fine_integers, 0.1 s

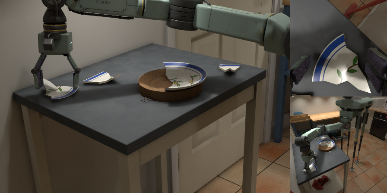R 889 122 37, 1 15 -99, 94 32 5, 92. Base. Camera 190 1085 496, 37 -84 -40, -92 -39 -5
88856,12174,3744,-17703,-24867,-1937,9245,0,0,0

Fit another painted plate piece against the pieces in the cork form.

88884,12397,2344,-17716,-24864,-1971,8964,5,-3,0
